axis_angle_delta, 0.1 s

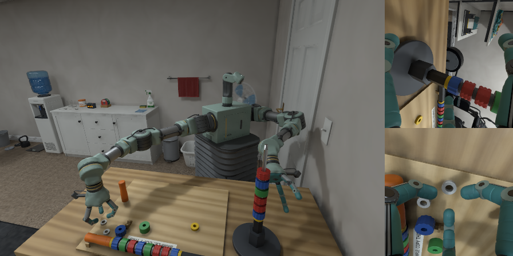R 223 -811 43, 0 -1 -100, -51 86 -1, 37, tips 0 -26 133, 23 13 133, -23 14 133. L 623 -232 159, 71 -50 -50, 64 16 75, 142, tips 0 82 147, 71 -41 147, -71 -41 147. Base. Camera 968 -763 671, -82 44 -35, 48 87 -4

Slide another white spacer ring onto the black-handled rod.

right position: -0.1 0.0 -2.0; rotation: 0.98 -0.19 -0.09 0.5; gripper: 3.5; thumb: 0.0 0.2 0.0; index: -0.2 -0.1 0.0; middle: 0.2 -0.2 0.0
left position: 0.0 0.0 -0.1; middle: 0.0 0.0 0.0
base: 0.0 0.0 0.0
